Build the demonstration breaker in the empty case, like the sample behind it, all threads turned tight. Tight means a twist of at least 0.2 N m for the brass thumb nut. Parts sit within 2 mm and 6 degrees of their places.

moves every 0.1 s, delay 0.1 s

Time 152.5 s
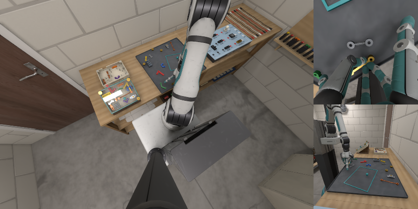C569 R545703387500600500551500414004t500491645i607465635m506508646r493509646l392465633e535549343

Ri495502504r509487490l506502505
Ri495502504l506502505
Ri495501503l506502504
Ri498500502l505502503
R498498500
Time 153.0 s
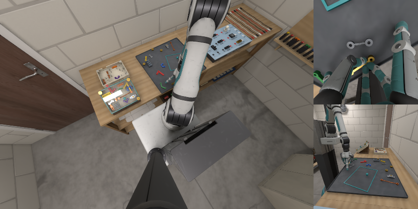C569 R545703387500600500551500414003t500491645i599468640m505508646r493509646l401468640e535549343

R498492500i497501502l505502503
R497482500500499500500l506502503
R494473500500498500500
R483474504500496501500l505501502
R470480508500493501500l504501502
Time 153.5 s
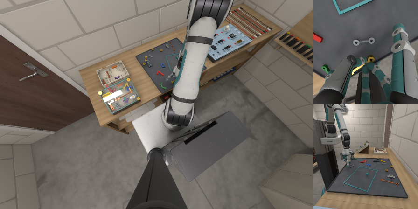C569 R541694388500600500553500415003t500491645i596469642m505508646r493509646l408470644e532544337

R456487512500488500500
R446493515500484500500
R440497517499482500500
R439499518499481501500
R439499517499479501500
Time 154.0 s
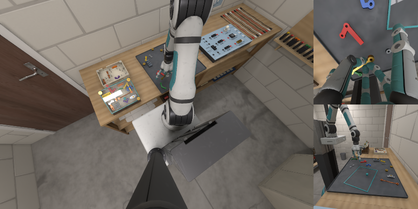C569 R513690396501600499576499435003t500491645i596469642m505508646r493509646l411471645e518544338

R439498517500478501500
R439499517500477501500
R439499518500476501500
R440498518499476502500
R440498517499476502500
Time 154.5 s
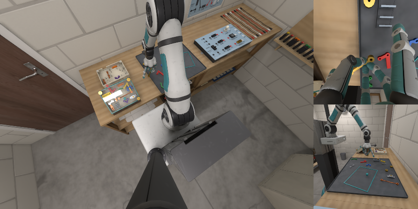C569 R479690406501600498596499474003t500491645i596469642m505508646r493509646l411471645e502551343

R440499517500476501500
R440499518500476501500
R440498518499477502500
R440498517499478502500
R440498517500480501500
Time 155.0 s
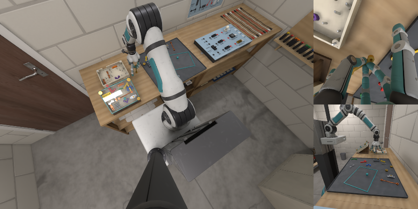C569 R445689416501600496598500518003t500491645i596469642m505508646r493509646l411471645e486565348

R441498517500481501500
R445499516500483502500
R452500515500486502500
R461501512500490501500
R470503510501493501500m491486490r509486490
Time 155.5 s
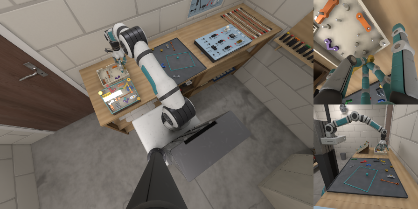C569 R417690424501600495589501546003t500491645i596469642m505508646r493509646l411471645e473587352

R482506506501496501500
R492507502
R499505500
R501502500500500501500
R502501500
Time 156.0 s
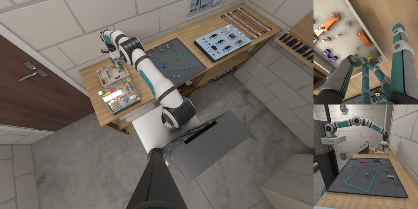C569 R411693426500600496587502549003t500491645i596469642m505508646r493508646l411471645e470595353

hold
hold
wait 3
R502498499
R503498499
hold
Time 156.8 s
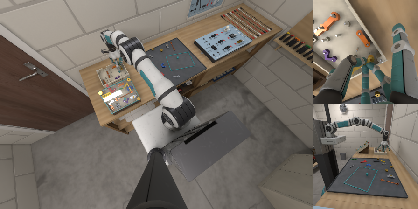C569 R411694426500600496587502549003t500491645i596469642m505508646r493508646l411471645e471594353

hold
hold
hold
R501500499500501499500
R501501499499503498500
R501502499
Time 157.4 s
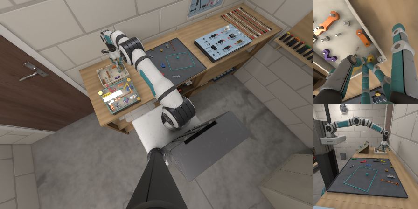C569 R411694426501600495588501547003t500491645i596469642m505508646r493508646l411471645e470596353

R502502499500501499500
R502502499t501516490r510486489
R502503499
R501503500
R501503500
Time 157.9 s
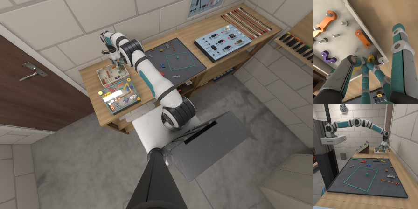C569 R411696425502600495589500547003t500490646i596469642m505507646r493508646l411471645e470598353

R502503500
R502503499
R502502499
R501502499
hold
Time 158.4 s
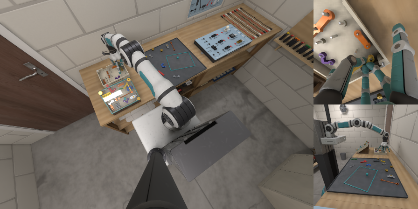C569 R411698425502600495589500547003t500490646i596469642m505507646r493508645l411471645e470600353

hold
hold
Rt500511493m494491494r506491493
Rt500503499m499498499r502498499
Rt500499500m500501500r500501500
hold
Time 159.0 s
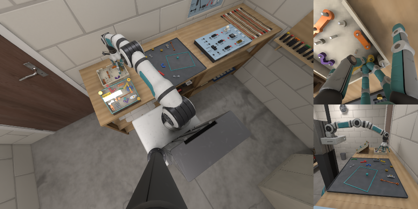C569 R411698425502600495589500547005t500489647i596469642m506508646r493509646l411471645e470600353

Rt500499499m500500499r500500499
Rm501500499r500500499
Rt500498499m501501499r499501499
Rm501501500
R502498500i501500499m501501500l498500499
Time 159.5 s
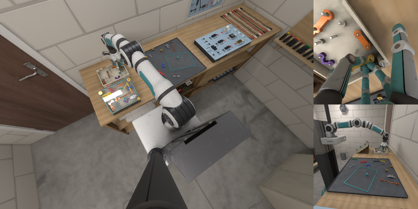C569 R411698425502600495589500547009t500487646i596469642m507510646r491510645l411471645e469600353

R502496500t500499501i509497494m502502501r500501501l488496493
R502492500t500499501i513496491r500501501l487496492
R501486499t500499501i513496490r500501501l487496492
R502482500t500497500i508497493m502503500r499503500l488496492
R504480501500501500500t500493500i506498494m504506500r496505500l491497493
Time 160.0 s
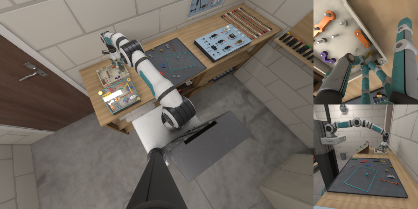C569 R411694426502600495589500547013t500485646i607465634m509511646r491512646l397467637e470596353

R509481503t500491500i504499496m506508500r494508500l492497494
R519487507500502500500t500490500i504499496m506509500r494508500
R530493513501503501500i502499498l497499497
R541498519501504501500
R548500523501505500500
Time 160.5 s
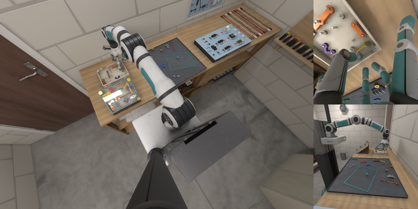C569 R421688431501600496590500543036t500473646i608465634m515521646r485521646l388464630e476588355

R553502525501507500500
R555502525502507501500i504499496
R554501525502507501500
R551501523501506500500i505499495
R544502520501505500500
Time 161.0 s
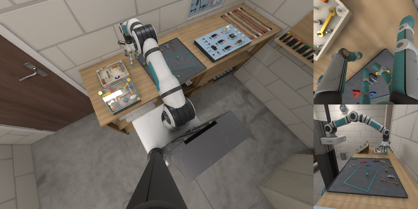C569 R449689444500600498595501531038t500473646i608465634m516522646r484521646l388463629e490585361

R536501517501504500500
R528500513501503500500
R520500509
R512499504501501500500
R506499501
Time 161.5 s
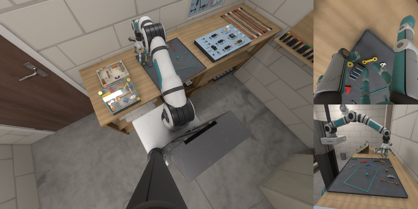C569 R465690452500600500597501526038t500473646i608465633m516522646r484521646l388463629e496586364

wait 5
R500499499
hold
hold
hold
B500496500
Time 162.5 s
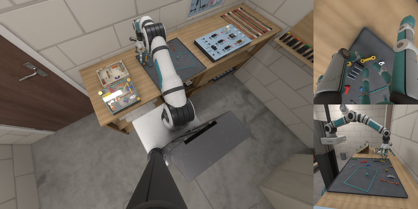C569 R465690452500600500597500526038t500473646i608465633m516522646r484521646l388463629e496586364

B500487500
B500475500
B500464500
B500454499
B500446499
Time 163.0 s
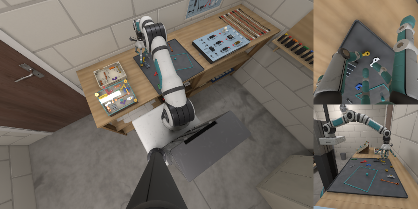C569 R466690453500600500597500526038t500473646i608465633m516522646r484521646l388463629e500586366

B501441500
B501437500
B500435499
B500436499
B500439500
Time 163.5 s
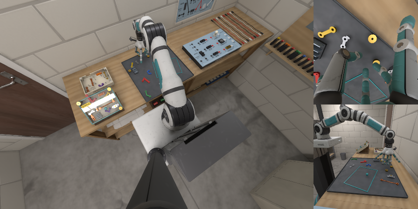C569 R465690452500600500597500526038t500473646i608465633m516522646r484521646l388463629e499586366

B500444500
B500450500
B500459499
B500469500
B500480500
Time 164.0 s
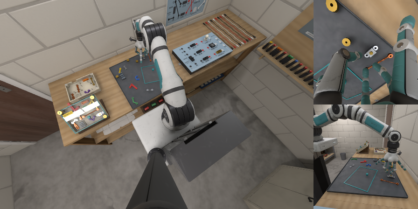C569 R465690452499600500597501526038t500473646i608465633m516522646r484521646l388463629e496586364

hold
hold
hold
hold
hold
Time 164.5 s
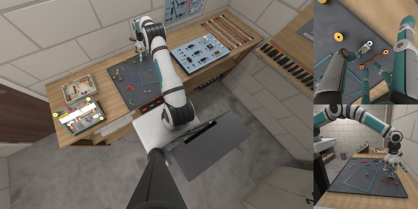C569 R465690452500600500597500526038t500473646i608465633m516522646r484521646l388463629e497586364

hold
hold
hold
R502499500
R504499501
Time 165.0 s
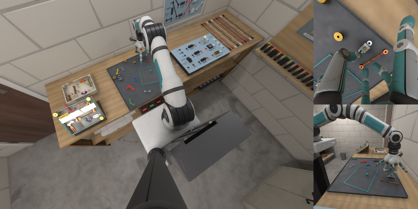C569 R466690453500600500597500526038t500473646i608465633m516522646r484521646l388463629e496586364

hold
R502499500
R501499499
hold
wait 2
R498501500500499500500
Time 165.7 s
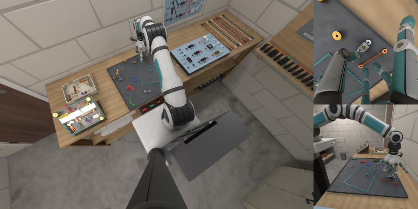C569 R466690453500600500597500526038t500473646i608465633m516522646r484521646l388463629e497586364

R495504500500497500500
R491507500500494500500
R488510501500491500500
R489514501500492500500
R492516501500495500500
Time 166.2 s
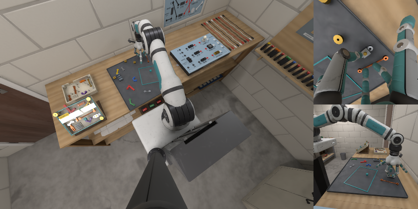C569 R461695454500600500593500536038t500473646i608465633m516522646r484521646l388463629e494593365

R496514500
R499512499
R501507499
R501503499
hold
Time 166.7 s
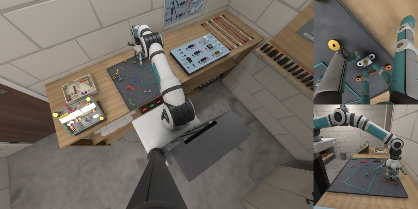C569 R460701454500600500592500538038t500473646i608465633m516522646r484521646l388463629e493598366

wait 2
Rt500503500m499498500r501498500
Rt500504500m498496500r502497500
Rt500504500
Rt500504500m497496500r503497500
Rt500504500m497497500r503497500
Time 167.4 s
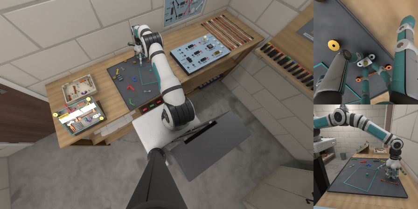C569 R460701454500600500593500538030t500477646i608465633m514519646r486519646l388463629e493598366

Rt500504500m497497500
Rt500504500m497496500r502497500
Rt500501500m500499500r499500500
Rt500506496i503499497m497495497r503495497l502501502
Rt500513493i500500499m494491494r506491495l504501504
Rt500517490i497501502m491487491r509487492l506502505
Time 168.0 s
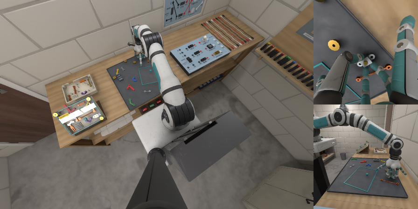C569 R460701454500600500593500538023t500480646i608465634m511516646r488516646l389464631e493598366

Ri496501504m492488492r508488493l506502505
R501495500i496501503l506502505
R501489500m494488493l506502505
R500482498500499500500i497501502l506502504
R498477494500497500500i496501502r506488493l506502504
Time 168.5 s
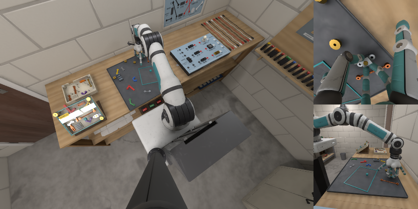C569 R460697454500600500592500539021t500481646i601467639m510516645r490516645l398467638e493595365

R494477487500491500500i496501502l506502504
R490482479500481501500i496501502l507502504
R485489471500470501500i495502503r505488493l507502504
R482493467500461501500i494502503m495487493
R482495466500457501500l505502502
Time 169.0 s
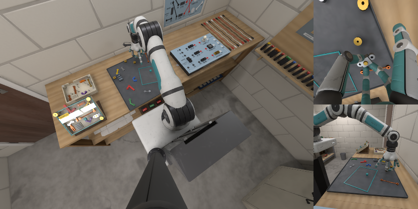C569 R453690442499600500567501574021t500481646i594470643m510516645r490516645l407470643e491579359

R483496466501455502500
R483497466501454502500i497501501l503501501
R483497466501454502500
R484497468500457502500
R485496470500463501500
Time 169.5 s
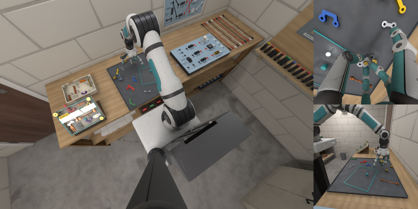C569 R443689424496600499488500599021t500481646i589471645m510515645r490516645l411471645e487568351

R486496473501470501500m495487494r504488494
R489497477501477501500
R492498483500484501500
R496498490500491501500
R499498495500496500500
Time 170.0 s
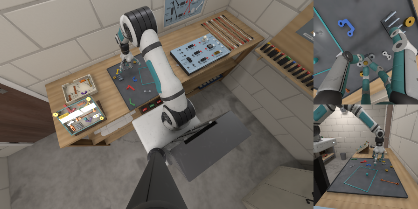C569 R437688413495600499451498587021t500481646i589471645m510515646r490515645l411471645e485563345

hold
Rt500516491m496487493r504487494
R501499500
hold
B500502500
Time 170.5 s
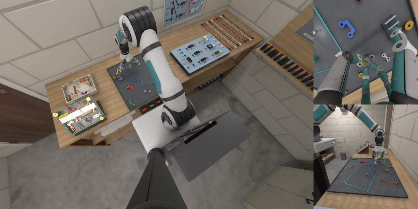C569 R437688413495600499450499587021t500481646i589471645m510515646r490515646l411471645e485563345

B500509500
B500518500
Rm497486493r503487494 B500528500
B500537500
B500545500
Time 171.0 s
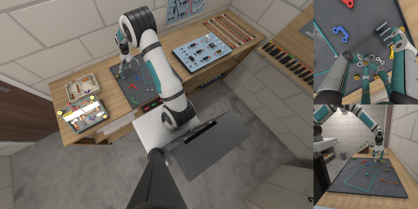C569 R437688413495600499450499587021t500481646i589471645m510515646r489515646l411471645e484563345

B500551500
B500556500
B500560500
B500563500
B500564500
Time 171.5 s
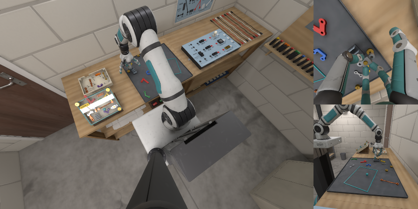C569 R437688413495600499450499587021t500481646i589471645m510515646r489515646l411471645e484563345

B500564500
B500563500
B500560500
B500555500
B500549500
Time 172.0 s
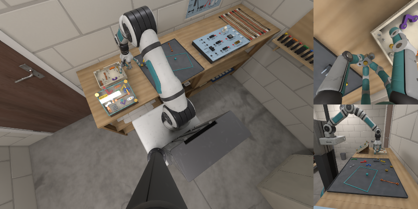C569 R438688413495600499450499587021t500481646i589471645m510515646r489515646l411471645e485563346

B500543500
Rm498486493r502487493 B500535500
B500526500
B500517500
R502498500500500501500 B500508500
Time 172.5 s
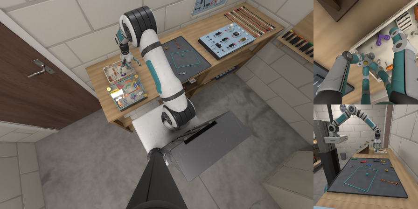C569 R438688413495600499450499587021t500480646i589471645m511514646r490515645l411471645e486563346

hold
hold
hold
R500499499
hold
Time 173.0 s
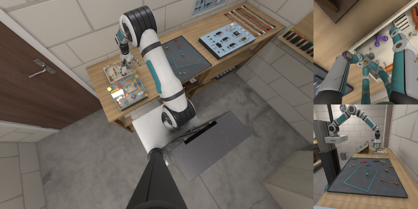C569 R437688413495600499450498587021t500480646i589471645m511514646r490515645l411471645e485563345

hold
hold
R501503501t500517490m498486493r501487494
R500507501
R500508501
R500505501
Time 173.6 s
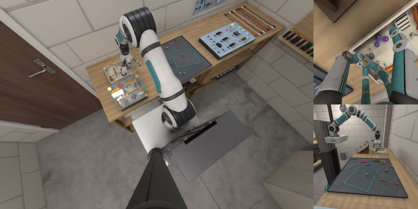C569 R437690413495600499450498587021t500480646i589471645m510514646r489514645l411471645e484565346

R501503501
R501501500
R501500500
hold
hold
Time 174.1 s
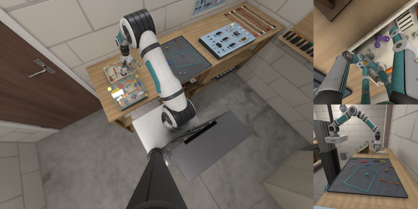C569 R437692414495600499450498587021t500480646i589471645m510514646r489514645l411471645e484566347

hold
hold
Rt500518490m499486494r500487495
R502498500
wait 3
R502500499
R502502499499500499500
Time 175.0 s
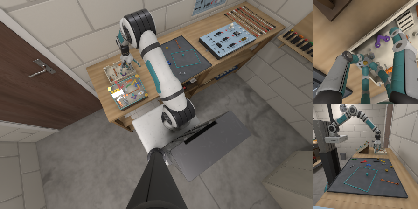C569 R437692414495600499450498587021t500480646i589471645m511514646r489514646l411471645e484566347

R501503498498500499500
R500504498498500499500
R501504499
R501503499
R501503499
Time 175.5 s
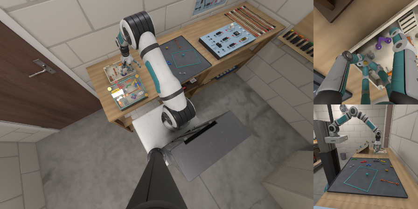C569 R437694413496600497450501587021t500480646i589471645m510514646r489514646l411471645e483568348

R501503499
R502503500
R502503500
R501503500
R501504500
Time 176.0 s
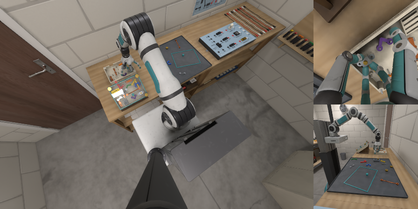C569 R437697413496600497450501587021t500480646i589471645m511514646r489514646l411471645e482570349

R502504500m500486493
R502504500500500500500
R502503500
hold
hold
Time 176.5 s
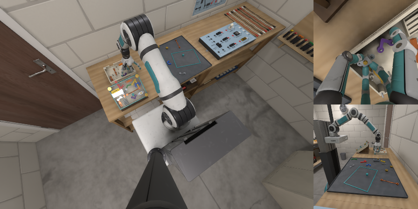C569 R437699413497600496450501587021t500480646i589471645m511514645r489514646l411471645e482571350

hold
Rt500510495m499494497r500494497
Rt500499500m500499500r500499500
Rm501500500r499500500
Rm501501500r499501500
Rt500500499
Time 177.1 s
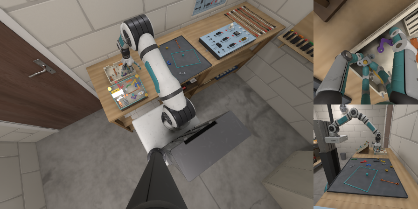C569 R437699413496600496450501587024t500477647i589471645m512515646r489515646l411471645e482571350

Ri502499499m501501500r498501500l498500499
Rt500498500m502502500r497502500
Rt500498500r498502500
Rt500499500i506498497r499502500l494498497
Ri512496493m501502501r499502501l489496494
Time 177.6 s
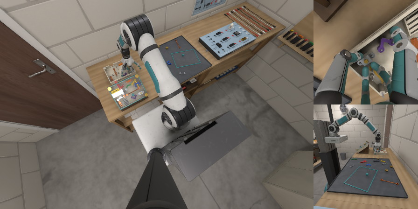C569 R437699413497600496450501587029t500476647i592470644m514517646r486517646l408471644e482571350

R501498500i513496492l483494490
R501495500i512496492l485495490
R501490500i510497493m500501500r500501500l489496492
R502485499i508498494m500501500l494498495
R504480500t500503500i506498495m497497500r502497500l497499497
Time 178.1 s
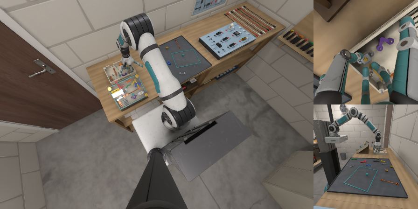C569 R437695413497600497450501587031t500476646i609465632m514519647r486519646l390464632e483569348

R507477502500498500500t500505500m497496500r503496500
R516481506500494500500i502499498
R529487511500491500500t500503499m498498499r502498499
R543494515501486500500t500507497i498501502m496494497r504495497l503501503
R553497517501481500500t500501500i500500499m499499500r501499500l500500499
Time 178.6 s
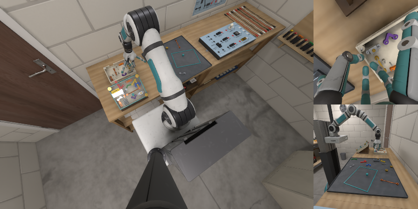C569 R449687418497600497438501579019t500482645i612463630m510514646r489515646l388464630e490563348

R558499512501477500500t500503499i498501501m498497499r502497499l502500501
R559500503502475500500t500505498i495502504m497496498r503496498l504501503
R559500490502473500500t500498501i502499499m501502501r499501501l496499496
R559500477502471499500i502499499r498503502l496499496
R558500466501470499500i504499497m503504502l496499496
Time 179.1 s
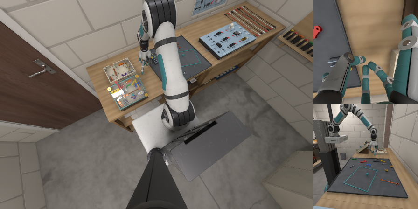C569 R481688416498600499409499541016t500483646i612464630m509513646r490513646l392465634e504555347

R554501458501470499500
R550501455501471499500
R547501455501474499500
R542503459501479499500
R535504466500484499500
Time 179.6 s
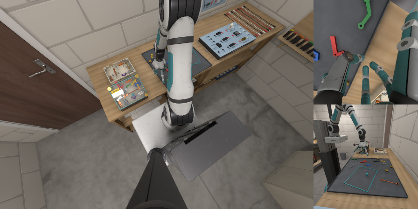C569 R507689394499600500400499492020t500481646i613464629m511515647r489515647l394466635e516543336

R526506475500489499500
R516509484500494499500
R509509491500497499500
R504505496
hold
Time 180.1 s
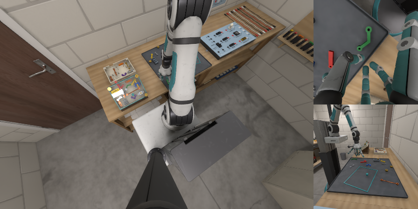C569 R515693386500600500402500480020t500481646i613464629m511515647r489515647l394466636e519542335

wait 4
R500500499
hold
hold
hold
R505500497
